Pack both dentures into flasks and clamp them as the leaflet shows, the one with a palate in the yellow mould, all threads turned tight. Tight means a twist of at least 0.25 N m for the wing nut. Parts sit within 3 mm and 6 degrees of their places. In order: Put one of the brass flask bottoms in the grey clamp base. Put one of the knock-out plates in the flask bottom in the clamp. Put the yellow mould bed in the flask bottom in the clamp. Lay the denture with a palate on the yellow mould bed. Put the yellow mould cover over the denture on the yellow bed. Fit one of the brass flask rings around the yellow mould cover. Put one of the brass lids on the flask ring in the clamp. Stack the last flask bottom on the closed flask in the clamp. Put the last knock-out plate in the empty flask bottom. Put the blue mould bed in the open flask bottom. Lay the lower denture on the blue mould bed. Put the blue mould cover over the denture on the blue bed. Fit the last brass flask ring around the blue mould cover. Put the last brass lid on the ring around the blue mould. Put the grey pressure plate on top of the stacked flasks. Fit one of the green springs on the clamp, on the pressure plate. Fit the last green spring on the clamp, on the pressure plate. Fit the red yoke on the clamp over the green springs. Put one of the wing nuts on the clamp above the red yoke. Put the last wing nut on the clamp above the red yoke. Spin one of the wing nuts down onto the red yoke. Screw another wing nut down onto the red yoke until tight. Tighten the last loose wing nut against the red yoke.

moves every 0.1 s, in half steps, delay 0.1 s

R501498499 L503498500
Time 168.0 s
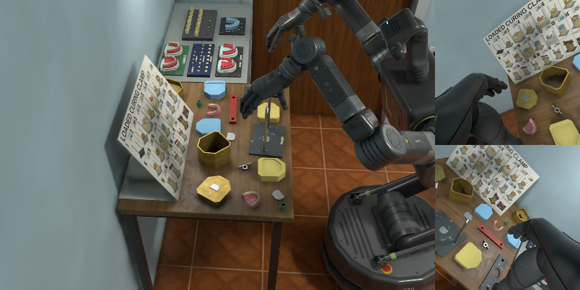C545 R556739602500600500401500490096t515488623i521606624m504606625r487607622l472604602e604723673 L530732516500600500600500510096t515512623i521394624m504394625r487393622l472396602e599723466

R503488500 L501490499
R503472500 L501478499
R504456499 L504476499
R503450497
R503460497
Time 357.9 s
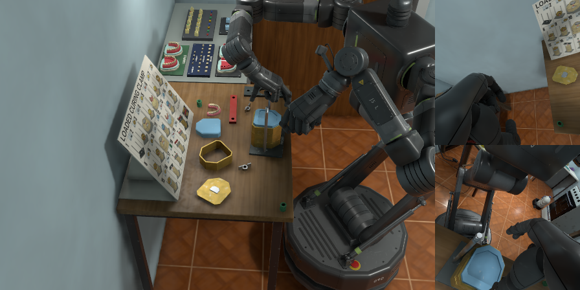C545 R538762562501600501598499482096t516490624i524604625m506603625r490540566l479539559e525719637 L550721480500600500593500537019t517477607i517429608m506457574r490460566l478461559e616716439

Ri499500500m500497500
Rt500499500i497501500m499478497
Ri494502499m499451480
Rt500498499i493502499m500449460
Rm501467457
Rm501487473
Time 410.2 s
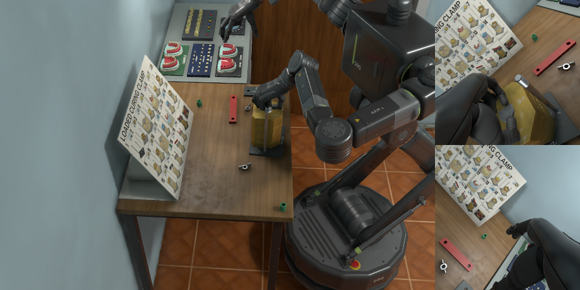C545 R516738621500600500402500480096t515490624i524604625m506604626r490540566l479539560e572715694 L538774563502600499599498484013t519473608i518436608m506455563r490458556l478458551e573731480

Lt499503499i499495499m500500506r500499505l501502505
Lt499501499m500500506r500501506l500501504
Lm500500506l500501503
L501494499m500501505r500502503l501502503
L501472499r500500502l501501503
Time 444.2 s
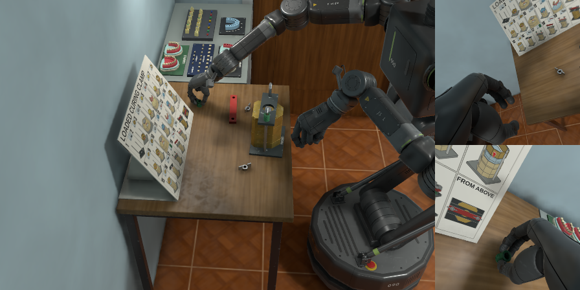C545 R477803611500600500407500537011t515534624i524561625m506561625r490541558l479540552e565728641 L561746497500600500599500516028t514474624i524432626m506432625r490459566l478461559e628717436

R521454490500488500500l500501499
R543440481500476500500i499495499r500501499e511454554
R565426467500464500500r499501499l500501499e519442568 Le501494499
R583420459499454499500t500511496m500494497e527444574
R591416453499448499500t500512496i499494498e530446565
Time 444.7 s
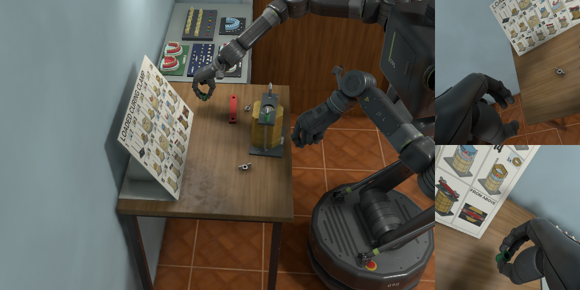C545 R487789606499600500402499520011t515534624i524561625m506561625r490542556l478541551e569717655 L561746497500600500599500516028t514474624i524432626m506432625r490459566l478461559e628716436

R594414450499446499500t500513496m500493498r500501500e532452558
R594414450500446500500m500493498
R594418450501448499500
R594416450500446497500
R593414449499446499500
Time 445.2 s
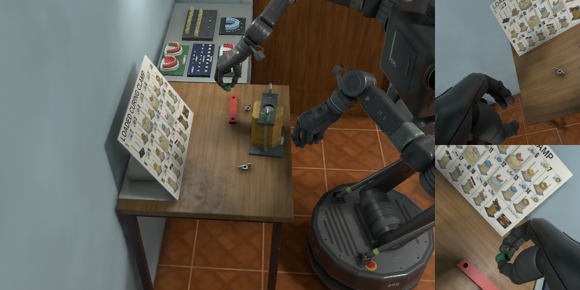C545 R510769594499600500403499475011t515535624i524561625m506561625r490543556l478541551e577706667 L561746497500600500599500516028t514474624i524432626m506432625r490459566l478461559e628716436

R593414449499446499500
R594414447499446499500e518462513
R591424450499448499500
R587440454500450500500
R570468463500460500500
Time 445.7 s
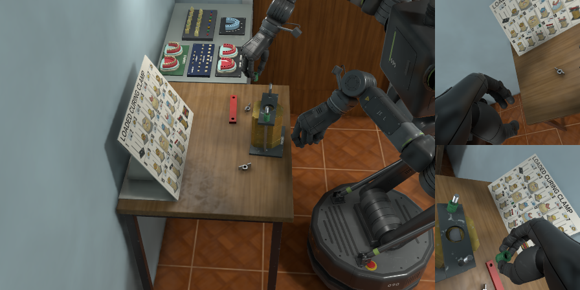C545 R533749582499600500424499435011t515535624i524561625m506561625r490543556l478541551e581699671 L561746497500600500599500516028t514474624i524432626m506432625r490459566l478461559e628716436

R546500475500474497500
R524518488500486497500
R509514497
hold
hold
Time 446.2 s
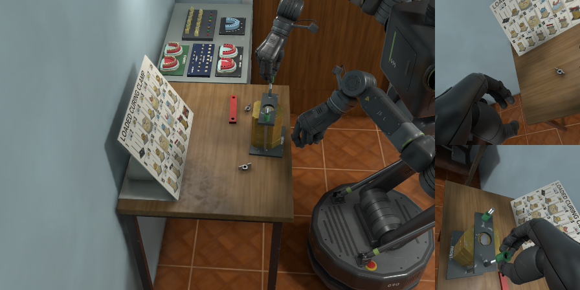C545 R541749577500600500436500423011t515535624i524561625m506561625r490543556l478541551e581700671 L561746497500600500599500516028t514474624i524432626m506432625r490459566l478461559e628716436

hold
R503500500
R503502500
R504506501
R504506501
R503506500
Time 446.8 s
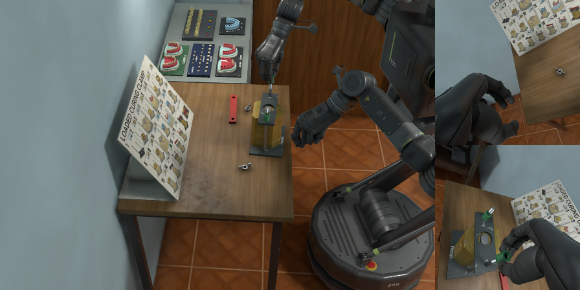C545 R541750577500600500436500423011t515535624i524561625m506561625r490543556l478541551e581700671 L561746497500600500599500516028t514474624i524432626m506432625r490459566l478461559e628716436

R501506501m500492496
R501506501
R501506501
R503504500
hold
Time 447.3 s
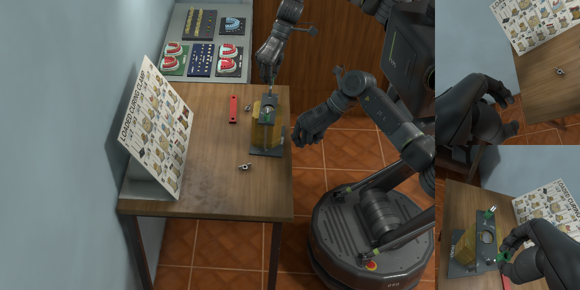C545 R541752577500600500436500423011t515534624i524560625m506560625r490543556l478541551e581701671 L561746497500600500599500516028t514474624i524432626m506432625r490459566l478461559e628716436

hold
hold
R501522501
R501546501e496516499
R503560500e496524499
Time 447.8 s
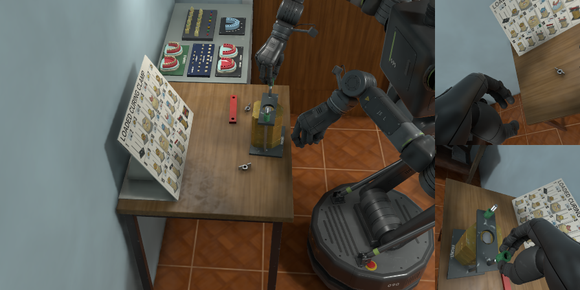C545 R541755577500600500436500423011t515534624i524560625m506560625r490543556l478541551e580703671 L561746497500600500599500516028t514474624i524432626m506432625r490459566l478461559e628716436

R503552500e494520497
R503532500
hold
R503498500
hold
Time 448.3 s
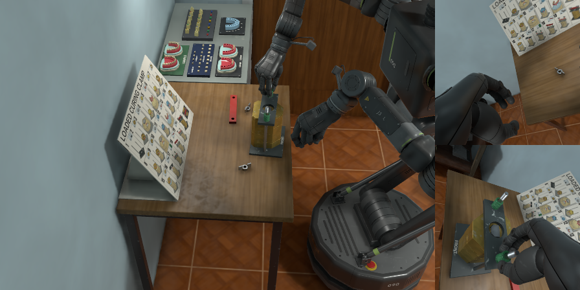C545 R541765577500600500436500423011t515534624i524560625m506560625r490543556l478541551e579706671 L561746497500600500599500516028t514474624i524432626m506432625r490459566l478461559e628716436

hold
Rt500507498i499498499m500496498
Rt501500500i500499500m500499500
Rt500499500i500501500m500501500
Rt500499500i500502500m500502500
Rt500498500i500503500m500502500
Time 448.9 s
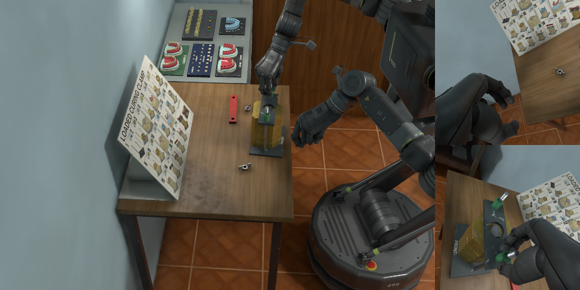C545 R541764577500600500436500423014t515532624i524562625m506562625r490543556l478541551e579706671 L561746497500600500599500516028t514474624i524432626m506432625r490459566l478461559e628716436

Rt500498500i500503500m500503500
Rt500494500i500505500m500506500r500498503l500499503
Rm500505500r500499503
Rr500498506l501498506
Rr500500504
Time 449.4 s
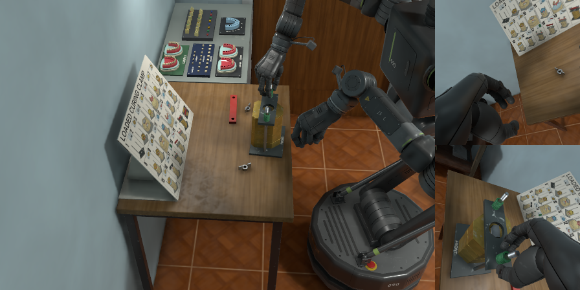C545 R541764577500600500436500423026t514526624i524567625m507568625r490542560l478540554e579706671 L561746497500600500599500516028t514474624i524432626m506432625r490459566l478461559e628716436

R501482501r500500503l500500503
R501454501i500501500r500500502l500500502
R494424508499506501500t501497500i500503500m500502500r500500502
R484404518499516501500r500500502
R468436534500528500500r500500502l501500501e514470509
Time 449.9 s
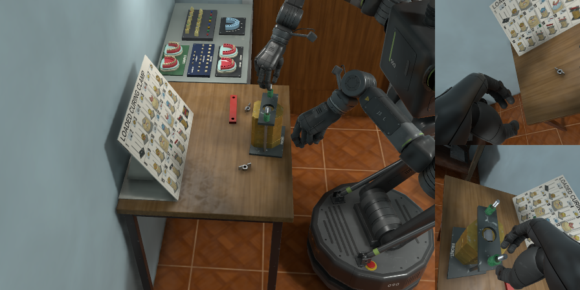C545 R539752579499600499433499426031t515524624i524570625m507570625r490541564l478539558e581701672 L561746497500600500599500516028t514474624i524432626m506432625r490459566l478461559e628716436

R453504546500542500500t500499500l501500501e508494509
R444568554500548500500r500499501e503522511
R444594554499548501500e496538507
R447594552499546501500e494542503
R448598553500548503500e490542496
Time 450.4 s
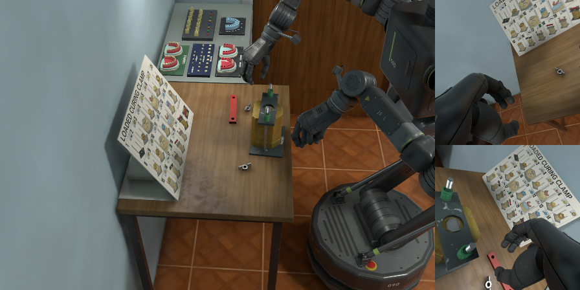C545 R526765591499600499410499457032t515523624i524571625m507570625r490540566l479539559e582706673 L561746497500600500599500516028t514474624i524432626m506432625r490459566l478461559e628716436

R450596552500546503500
R448594550500546503500
R450598549500544503500
R453596546500544503500
R464588538500534503500e483542477
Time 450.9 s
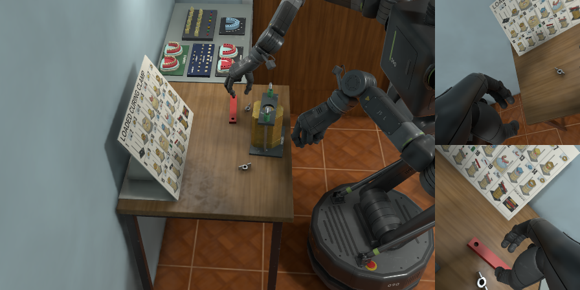C545 R513789603498600499400498495032t515523624i524571625m507570625r490540566l479539559e578718670 L561746497500600500599500516028t514474624i524432626m506432625r490459566l478461559e629715436

R477570522501520501500
R491544508501510501500
R499518501
hold
hold
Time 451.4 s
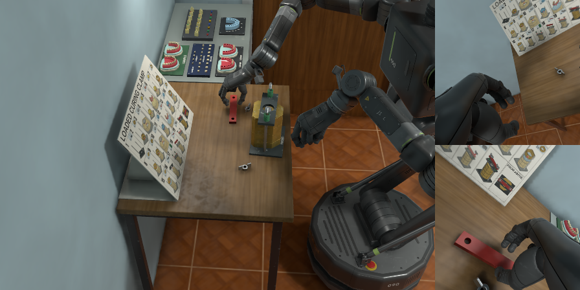C545 R510800606497600500400497505032t515523624i524571625m507570625r490540566l479539559e576723667 L561746497500600500599500516028t514474624i524432626m506432625r490459566l478461559e628716436

R503498500
R503502500
R503520500
R503538500500498500500
R503532500
hold
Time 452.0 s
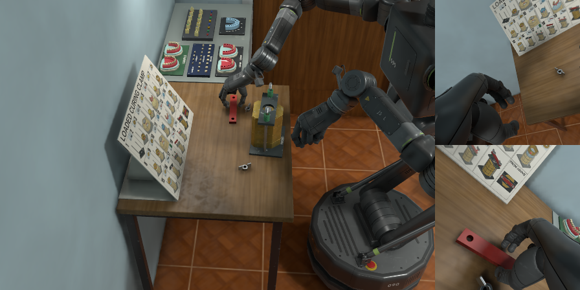C545 R510805606497600500400497504032t515523624i524571625m507570625r490540566l479539559e576726666 L561746497500600500599500516028t514474624i524432626m506432625r490459566l478461559e628716436

R501502501t500503500i500498500m500497500
Rt500509500i500493500m500492500
Rt500512500i500489500m500489500
Rt500505500i500497501m499500500
Rt501505498i499501499m499500498r500500499
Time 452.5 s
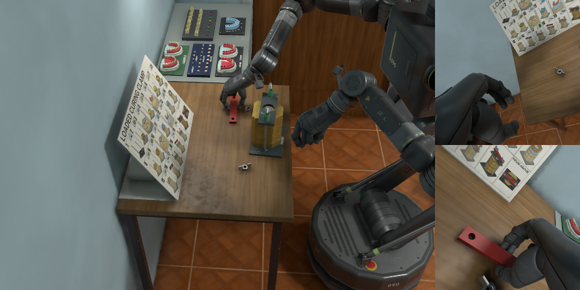C545 R510805606497600500400497504022t515527625i524564626m507564626r490540566l479539559e576725666 L561746497500600500599500516028t514474624i524432626m506432625r490459566l478461559e628716436

Rt502514495i499498498m499496497r500500497l500500498
Rt502520493i499493497m500492496
Rt502518494r500500497l501500497
Rt502519494i499490497m500490496r500500497
Rm500490497l501501498
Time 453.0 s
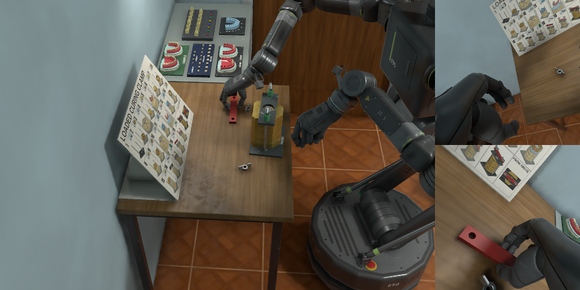C545 R510805606497600500400497504021t515529624i524565625m506565624r490540561l479539556e576726666 L561746497500600500599500516028t514474624i524432626m506432625r490459566l478461559e628716436

Rr500500497l500500498
Rt501519494i499491498l500500498
R501498501
R501494501r500501497l500501498
R501484501
R501466499
R504440493r500501499l500501499e501468507
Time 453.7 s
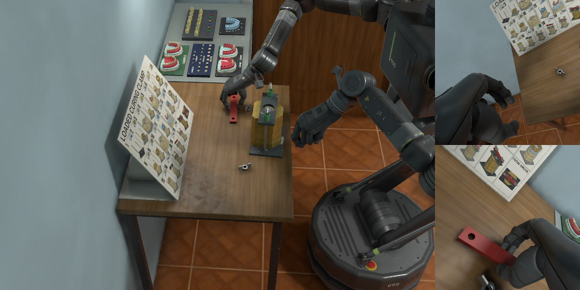C545 R510803606497600500400497504021t515529624i524565625m507565625r490541557l479540552e576725667 L560746497500600500599500516028t514474624i524432626m506432625r490459566l478461559e628716436

R512416483499502501500e500456506
R524396468e497452500
R536388448500504500500r499501499l500501499e492452489
R543384435500504500500e486452477
R548388431500504500500e483448469
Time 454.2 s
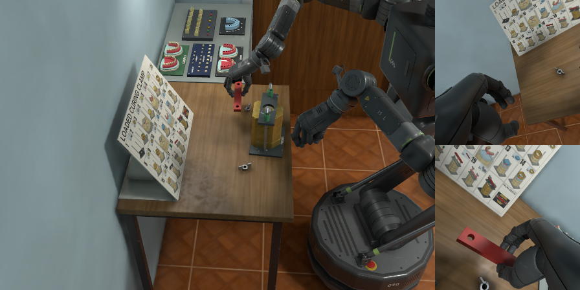C545 R516780597497600500400497506021t515529624i524565625m507565625r490542556l478542551e575713666 L561746497500600500599500516028t514474624i524432626m506432625r490459566l478461559e628716436

R548390431499504499500e482448462
R548388431500504497500e482444456
R552392427501506499500e481444446 Le500500500
R555400421500506500500e481440435
R559426417500506500500
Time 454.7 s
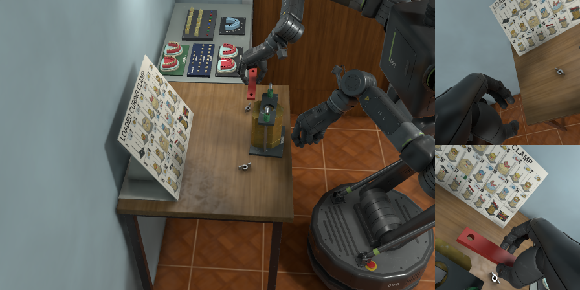C545 R528754579497600500401497511021t515529624i524565625m507565625r490542556l478542551e571700654 L561746497500600500599500516028t514474624i524432626m506432625r490459566l478461559e628716436

R558452416499506499500
R549486430
R535510452
R517518478500502500500
R507512493
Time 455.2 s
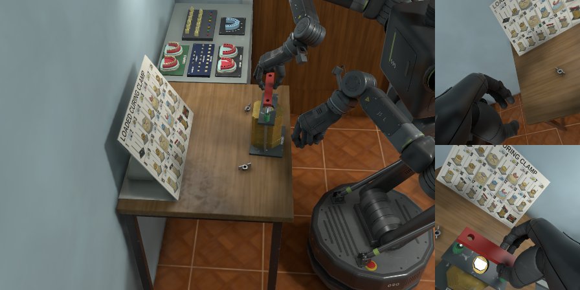C545 R539751564498600500401498514021t515529624i524565625m507565625r490542556l478542551e567696640 L561746496500600500599500516028t514474624i524432626m506432625r490459566l478461559e628716436

hold
hold
hold
hold
R501498504496502501500
R501500504494504503500t502518494m499490496r500501500
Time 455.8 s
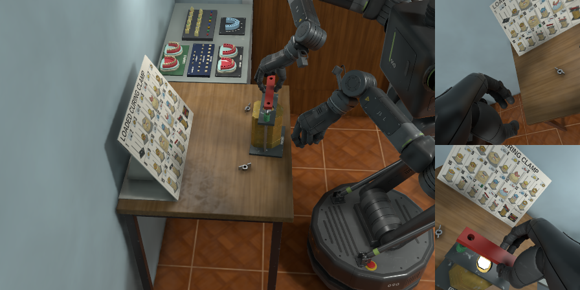C545 R539751563497600500401498514021t515529624i524565625m507565625r490542556l478542551e566697639 L561746496500600500599500516028t514474624i524432626m506432625r490459566l478461559e628716436

R501504504494504503500
R503506503
R503508503
R501508501
R501508501
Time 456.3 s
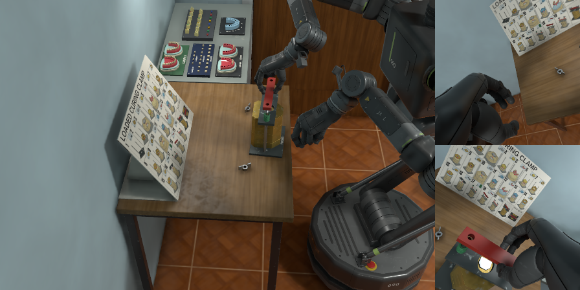C545 R539754564496600497401497517021t515529624i524565625m506565625r490543556l478542551e566699640 L561746496500600500599500516028t514474624i524432626m506432625r490459566l478461559e628716436

R504508501
R504510501e500498497
R503510503
R503510503
R503508503
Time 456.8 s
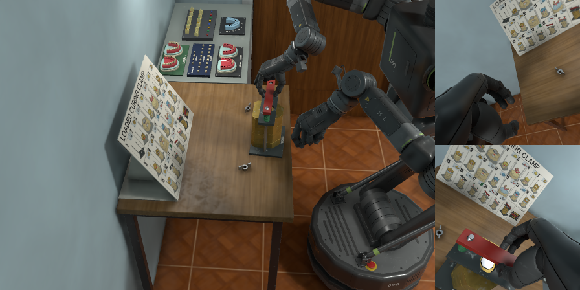C545 R539757563496600497401497516021t515529624i524565625m506565625r490543556l478542551e566699640 L561746496500600500599500516028t514474624i524432626m506432625r490459566l478461559e628716436

R503508503
R501508501
R503508500
R503508500
hold
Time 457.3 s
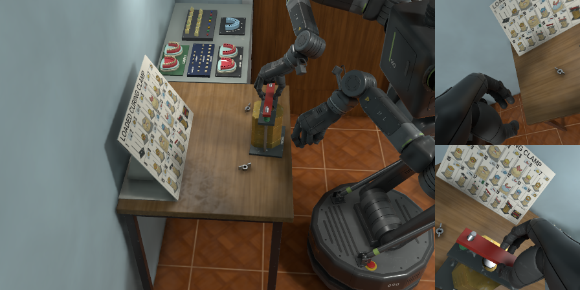C545 R539760563496600497401497517021t515529624i524565625m506565625r490543556l478542551e566701639 L561746496500600500599500516028t514474624i524432626m506432625r490459566l478461559e628716436

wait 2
R503498503t501509498i499495499m500495499
Rt500499500i500499500m500499500
Ri500501500m500501500
Rt500499500i500502500m500502500
Rt500498500i500502500
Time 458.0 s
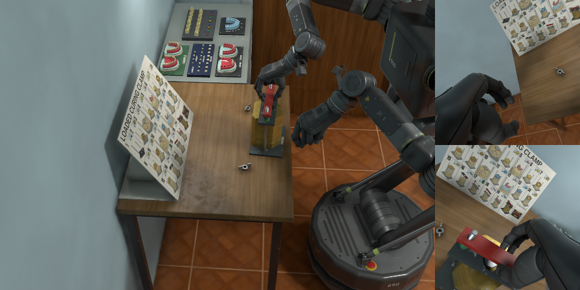C545 R539760563496600497401497517024t515527624i524567625m506567625r490543556l478542551e566701639 L561746496500600500599500516028t514474624i524432626m506432625r490459566l478461559e628716436

Rt500497500i500503500m500502500
Rt500497500i500503500m500503500
hold
Rt500498500r500498503l501498503
Rm500501500r500499503l501497504
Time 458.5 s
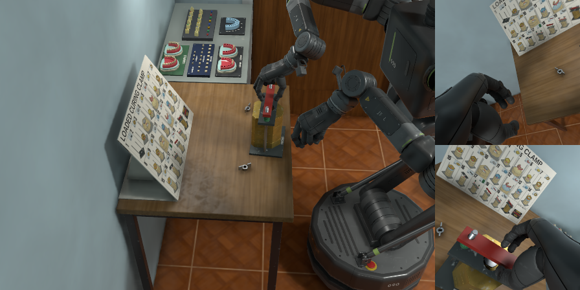C545 R539760563496600497401497517031t515524624i524571625m506570625r490543557l478542551e565701639 L561746496500600500599500516028t514474624i524432626m506432625r490459566l478461559e628716436

R501484504r500498506l500499504 L493508510500508500500t501502500i500498500m500498500
R503458509r500499504l500499502 L474528522500524500500
R505442531501494499500t500499501i500501500l500500502 L454550536500540500500
R510448568501484499500r500500502 L441568546500554500500
R514462601501476499500t500499500r500500502l501500502e548488618 L433576554500562500500
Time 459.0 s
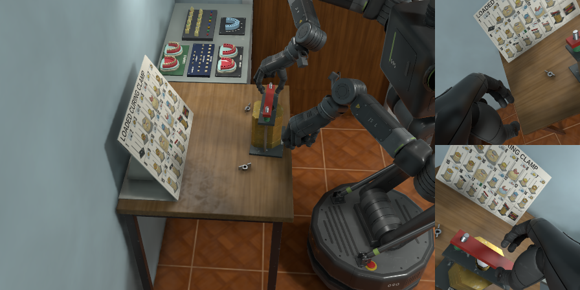C545 R540752569497600498401497512033t515522625i524571625m506571625r490541562l478540556e568698647 L552756502500600500600500491031t515476624i524430626m506430625r490459566l478461559e624721438

R517474618503474497500r500500502e562498629 L430580557499566501500
R518480616503474497500r500500502l501500502e573508630 L430580557500566503500
R518484613501474496500r500500502l500500502e583516620 L430580554501566501500
R516486596503476497500e581518603 L429580553501566501500
R513488574503482497500e566520576 L429580553501566501500
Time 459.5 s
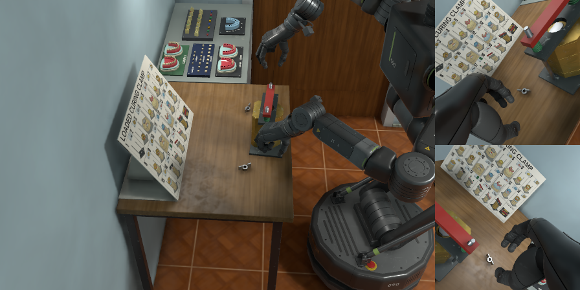C545 R543747597499600499401499490034t515522624i524572625m506571625r490541566l478539559e587700678 L535776516501600500579499439032t515476624i524430626m506430625r490459566l479461559e611730448

R508492545501488499500 L429582553500564503500
R504496518 L429580550500562503500
R501496504 L440572544501554501500
L460560531501538501500
L481538515500522503500
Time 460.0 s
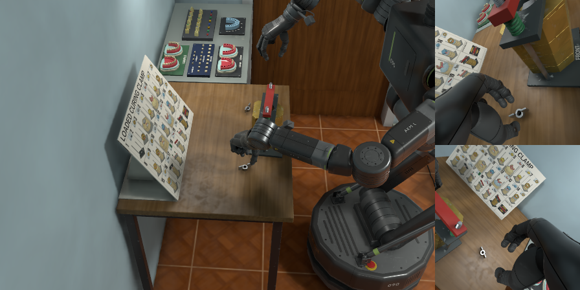C545 R544746603500600499401500484034t515522624i524572625m506571625r490541566l478539559e592702683 L519795528501600500542500409032t515476624i524430626m506430625r490459566l479461559e595741470

L496516504
hold
L503498497
hold
hold
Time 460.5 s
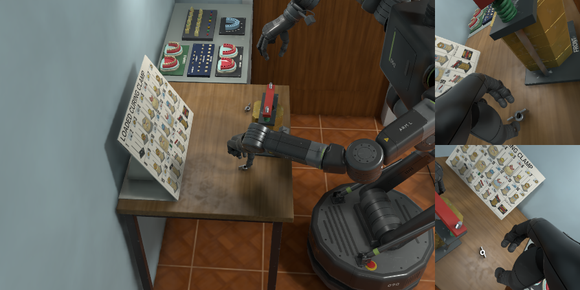C545 R544746603500600499401500484034t515522624i524572625m506571625r490541566l478539559e592702683 L518797528500600500538500407032t515476624i524430626m506430625r490459566l479461559e594742472

hold
hold
L501496496
hold
hold
hold
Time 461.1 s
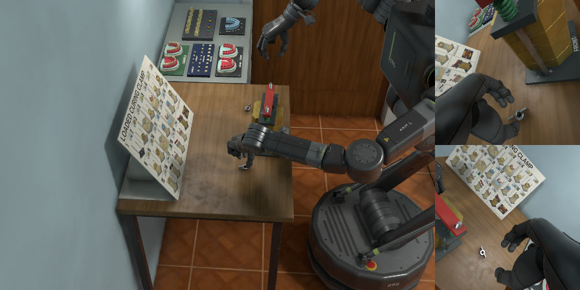C545 R544746603500600499401500484034t515522624i524572625m506571625r490541566l478539559e592702683 L518797528500600500538500408032t515476624i524430626m506430625r490459566l479461559e594742472

L503514500
L503532500
L503542500
L500534500
L503522500
L501508499500500500500
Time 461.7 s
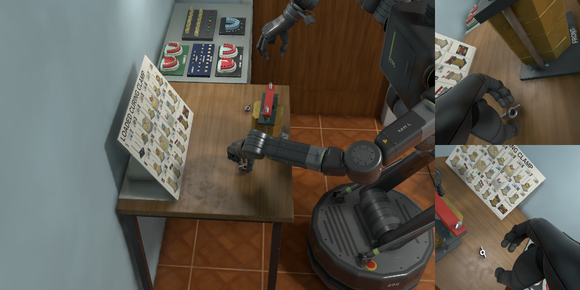C545 R544746603500600499401500484034t515522624i524572625m506571625r490541566l478539559e592702683 L518805528500600500538500407032t515476624i524430626m506430625r490459566l479461559e594746474

L501498499
Lt500498500i500503500m500503500
Lt500492500i500509500m500508500
Lt500489500i500513500m500512500
Lt500490500i500506500m500507500
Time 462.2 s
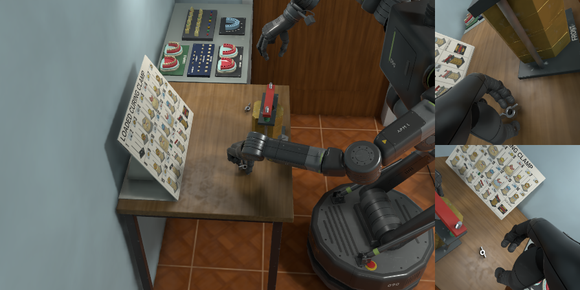C545 R544746603500600499401500484034t515522624i524572625m506571625r490541566l478539559e592702683 L518805528500600500538500407022t515472624i524435626m506435625r490459566l479461559e594746474

Lt500497501i499506500m500505500
Lt500499499i499503499m500501499r500500499
Lt501494497i499506498m500504498r500500497l500500498
Lt501487495i499507497m500505497l501500497
Lr500500497
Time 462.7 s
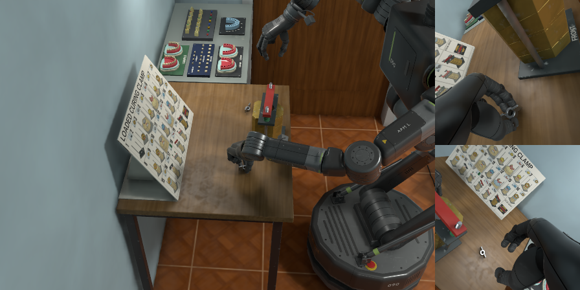C545 R544746603500600499401500484034t515522624i524572625m506571625r490541566l478539559e592702683 L518805528500600500538500407013t515469624i524440626m506440625r490459565l478461558e594746474

Lt501487496i498508498m500506498r500500497l501499497
Lr500500497
Lr500500497l500499498
Lr500500497l500500498
hold
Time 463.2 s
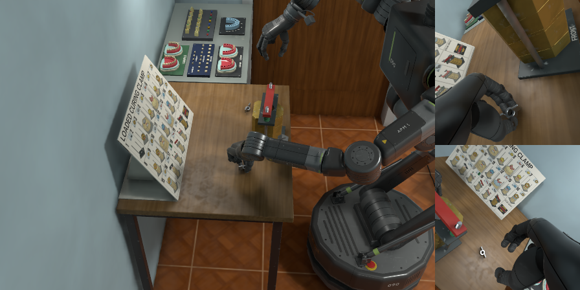C545 R544746603500600499401500484034t515522624i524572625m506571625r490541566l478539559e592702683 L518805528500600500538500407012t515468624i524441626m506440625r490460560l479460554e594746474

L501496499r500499497l500499498
L501492499
L501484499
L501470499r499499499l500499499
L503450500e497472486
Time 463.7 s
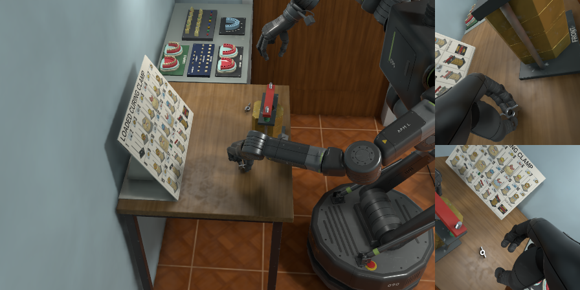C545 R544746603500600499401500484034t515522624i524572625m506571625r490541566l478539559e592702683 L518803528500600500538500407012t515468624i524441626m506440625r490458557l478459552e594745473

L506428503e496462482
L511410509r500499499e497456480
L517392514e497452480
L521382519e496448482
L525380523500502500500e495446486
